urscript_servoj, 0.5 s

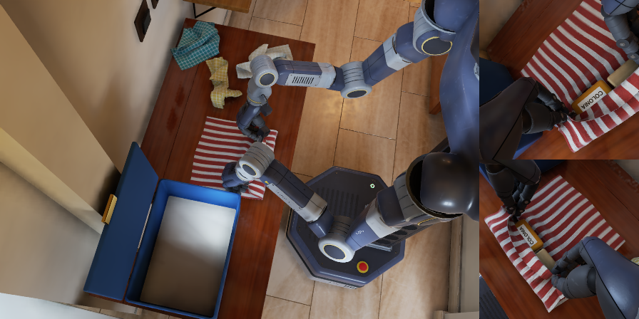R joints -1 27 -19 81 27 -96 7, 443 -25 48, -52 10 -85, 79 43 -43, 0, tips 14 43 123, 20 55 126, 3 54 125, -13 54 122, -29 56 110. L joints 23 24 -43 92 13 -96 16, 453 134 43, -38 5 -92, -92 10 38, 0, tips 16 -48 124, 23 -56 127, 3 -44 124, -12 -44 119, -28 -49 109. Torso joints 618. Base. Camera 402 538 1233, 7 -37 -93, -97 -23 2
servoj([-0.0238, 0.4800, -0.3352, 1.4113, 0.4628, -1.6670, 0.1136]) # right
rq_move(255) # right
set_thumb([0.014, 0.043, 0.123]) # right
set_index([0.020, 0.055, 0.126]) # right
set_middle([0.003, 0.054, 0.125]) # right
set_ring([-0.013, 0.054, 0.122]) # right
set_little([-0.029, 0.056, 0.110]) # right
servoj([0.4000, 0.4228, -0.7488, 1.6139, 0.2208, -1.6738, 0.2809]) # left
rq_move(255) # left
set_thumb([0.016, -0.048, 0.124]) # left
set_index([0.023, -0.056, 0.127]) # left
set_middle([0.003, -0.044, 0.124]) # left
set_ring([-0.012, -0.044, 0.119]) # left
set_little([-0.028, -0.049, 0.109]) # left
set_torso([0.618])
set_base([0.000, 0.000, 0.0000])

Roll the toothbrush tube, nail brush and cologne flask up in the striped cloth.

servoj([-0.0262, 0.5034, -0.3309, 1.4130, 0.4696, -1.6900, 0.1216]) # right
rq_move(142) # right
set_thumb([0.015, 0.018, 0.124]) # right
set_index([0.021, 0.075, 0.125]) # right
set_middle([0.005, 0.079, 0.125]) # right
set_ring([-0.012, 0.080, 0.121]) # right
set_little([-0.028, 0.076, 0.109]) # right
set_thumb([0.020, -0.079, 0.108]) # left
set_index([0.019, -0.032, 0.117]) # left
set_middle([0.005, -0.038, 0.121]) # left
set_little([-0.027, -0.049, 0.109]) # left
set_base([0.000, 0.000, 0.0002])
